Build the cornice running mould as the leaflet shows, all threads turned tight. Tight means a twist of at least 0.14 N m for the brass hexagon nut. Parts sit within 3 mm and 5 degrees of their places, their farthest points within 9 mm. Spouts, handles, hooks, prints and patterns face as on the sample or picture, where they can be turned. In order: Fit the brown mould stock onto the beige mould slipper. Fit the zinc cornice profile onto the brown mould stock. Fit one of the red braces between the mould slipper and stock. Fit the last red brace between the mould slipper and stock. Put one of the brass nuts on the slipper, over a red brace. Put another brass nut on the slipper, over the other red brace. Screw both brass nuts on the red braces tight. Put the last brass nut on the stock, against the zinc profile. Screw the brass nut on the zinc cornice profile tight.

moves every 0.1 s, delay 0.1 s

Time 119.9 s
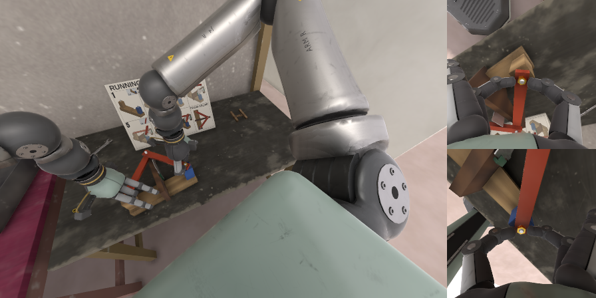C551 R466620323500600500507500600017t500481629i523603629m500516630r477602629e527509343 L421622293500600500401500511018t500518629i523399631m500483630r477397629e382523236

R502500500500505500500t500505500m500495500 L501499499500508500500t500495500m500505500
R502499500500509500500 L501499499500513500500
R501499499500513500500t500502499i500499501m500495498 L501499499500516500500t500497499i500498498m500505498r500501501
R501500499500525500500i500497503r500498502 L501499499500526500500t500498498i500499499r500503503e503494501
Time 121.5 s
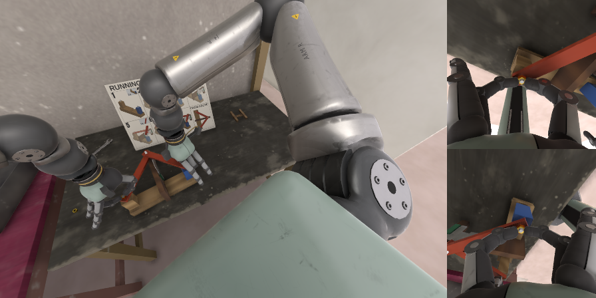C551 R467620323500600500575500434008t500486629i523596634m500511630r477595634e529518349 L421622293501600500572500569008t500514628i523406636m500488630r477406636e388511236

R500500499500553500500r500499501 L501501500500553500500t500492496i500499500m500512493r500499499
R499500499501554500500i500499501 L500501500500554500500i500499499m500514493r500499499
R499500499501553501500t500503498i500499501m500495498r500498501e498505501 L500500500500553500500i500500499m500514492r500499499
R500500499500540501500i500498502r500498501e500498499 L501500500500540500500i500503502r500499499
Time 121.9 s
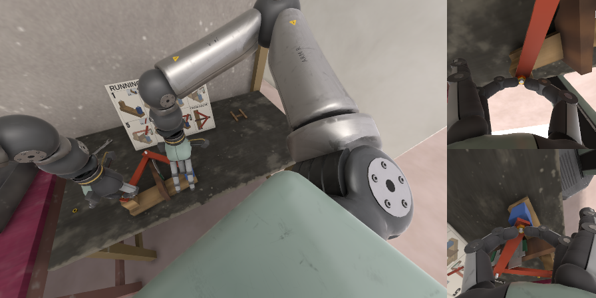C551 R467620323501600500506500400008t500486629i523595635m500511630r477595635e529521350 L421622293500600500600500497008t500513628i523408638m500488630r477410640e391507237

R500500500500519500500 L501501500501519500500i500507504m500513493r500499499
Rt500504498i500498501m500493497r500498501 Lt500493496i500507504m500512493
R500500499500500500500 Lt500494497i500506504m500511494r500497498
Rt500505498i500498501m500492496r500497502 L501499500500500500500i500506503
